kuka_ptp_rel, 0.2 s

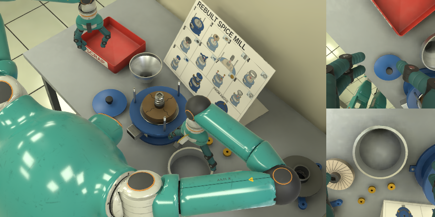R joints 83 73 -70 135 92 -84 -3, 323 -196 155, 0 0 -100, 13 99 0, 126, tips 0 -85 139, 12 84 141, -12 83 142. L joints 115 82 -108 106 -72 74 -8, 441 318 203, 0 1 -100, 66 -75 -1, 48, tips 0 33 146, 12 -32 146, -12 -32 146. Torso joints 479. Base. Camera -293 -529 1382, 46 34 -82, 60 -80 1

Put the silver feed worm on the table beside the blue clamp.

R: PTP_REL {A1 4.78, A2 -0.32, A3 3.36, A4 -1.65, A5 6.73, A6 -3.72, A7 0.06}
R: SET_thumb({thumb_x 0.0, thumb_y 7.3, thumb_z 5.8})
R: SET_index({index_x 0.0, index_y -8.5, index_z 3.6})
R: SET_middle({middle_x 0.0, middle_y -8.8, middle_z 3.0})
L: GRIP(48.8)
